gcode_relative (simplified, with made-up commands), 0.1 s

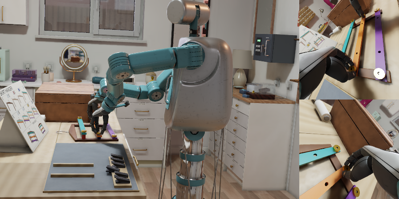R 566 -252 49, 0 0 -100, 68 -73 0, 16, tips 16 32 124, 24 63 125, 6 64 125. L 462 50 50, 1 1 -100, -87 49 0, 16, tips 16 -32 124, 24 -63 125, 5 -62 124. Base. Camera 45 2000 530, 9 -98 -15, -99 -10 5

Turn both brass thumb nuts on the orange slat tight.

T1 G91 G1 X-0.7 Y0.5 Z-0.1 A0.1 B-0.1 C-3.4 S1.0
T2 G91 G1 X0.1 Y-0.1 Z-0.5 A0.1 B0.1 C-8.6 S0.4
